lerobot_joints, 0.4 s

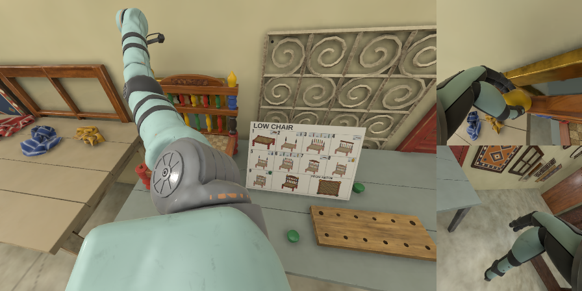R joints 58 -4 22 107 60 -164 64, 534 -212 399, -1 0 -100, 100 0 -1, 81, tips 13 -10 103, 18 89 104, 3 90 105. L joints -49 75 109 37 56 -98 43, -149 880 442, -2 -1 -100, 32 -95 0, 29, tips 13 -17 105, 20 -59 105, 6 -59 105. Torso joints 297. Base. Head 81 43. Camera 41 85 710, 6 72 -69, 99 -15 -7
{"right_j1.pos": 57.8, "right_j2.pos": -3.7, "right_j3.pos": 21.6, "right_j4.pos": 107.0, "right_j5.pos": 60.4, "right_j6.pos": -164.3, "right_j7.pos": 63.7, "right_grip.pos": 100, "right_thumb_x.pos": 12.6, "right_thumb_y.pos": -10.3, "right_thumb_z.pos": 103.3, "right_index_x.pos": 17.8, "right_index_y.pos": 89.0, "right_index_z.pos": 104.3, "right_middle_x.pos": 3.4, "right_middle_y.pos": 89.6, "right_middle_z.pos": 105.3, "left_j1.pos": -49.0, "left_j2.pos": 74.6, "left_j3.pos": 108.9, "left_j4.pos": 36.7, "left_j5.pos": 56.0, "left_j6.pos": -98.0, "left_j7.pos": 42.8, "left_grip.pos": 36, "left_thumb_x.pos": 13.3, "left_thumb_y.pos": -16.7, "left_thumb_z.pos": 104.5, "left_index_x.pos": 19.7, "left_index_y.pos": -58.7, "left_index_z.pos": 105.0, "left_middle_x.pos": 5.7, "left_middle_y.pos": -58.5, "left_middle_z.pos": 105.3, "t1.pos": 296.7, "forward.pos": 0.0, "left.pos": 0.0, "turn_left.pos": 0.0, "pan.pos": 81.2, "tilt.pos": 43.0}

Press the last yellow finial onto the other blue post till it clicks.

{"right_j1.pos": 57.8, "right_j2.pos": -3.7, "right_j3.pos": 21.6, "right_j4.pos": 107.0, "right_j5.pos": 60.4, "right_j6.pos": -164.3, "right_j7.pos": 63.7, "right_grip.pos": 100, "right_thumb_x.pos": 12.6, "right_thumb_y.pos": -10.3, "right_thumb_z.pos": 103.3, "right_index_x.pos": 17.8, "right_index_y.pos": 89.0, "right_index_z.pos": 104.3, "right_middle_x.pos": 3.4, "right_middle_y.pos": 89.6, "right_middle_z.pos": 105.3, "left_j1.pos": -47.2, "left_j2.pos": 73.2, "left_j3.pos": 107.2, "left_j4.pos": 38.3, "left_j5.pos": 55.7, "left_j6.pos": -97.9, "left_j7.pos": 43.1, "left_grip.pos": 18, "left_thumb_x.pos": 13.8, "left_thumb_y.pos": -27.9, "left_thumb_z.pos": 102.3, "left_index_x.pos": 19.0, "left_index_y.pos": -54.2, "left_index_z.pos": 104.0, "left_middle_x.pos": 5.5, "left_middle_y.pos": -52.4, "left_middle_z.pos": 103.2, "t1.pos": 296.7, "forward.pos": -0.2, "left.pos": 0.0, "turn_left.pos": 0.0, "pan.pos": 81.1, "tilt.pos": 43.0}
